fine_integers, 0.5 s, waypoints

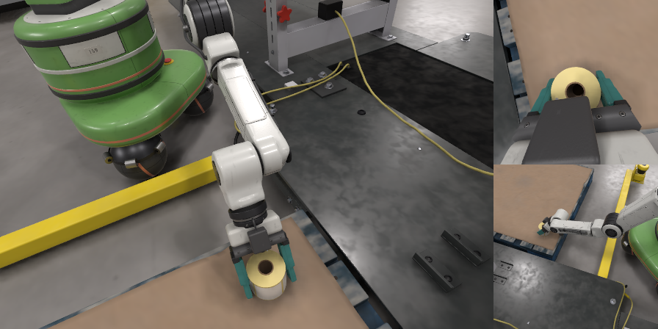R 678 -508 57, 38 -47 -80, -78 -62 0, 75. Camera 773 -711 583, -32 64 -70, 93 35 -11
67770,-50814,5662,24702,-11962,8311,7525

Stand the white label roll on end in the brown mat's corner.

67776,-50778,5694,24646,-11897,8324,9400
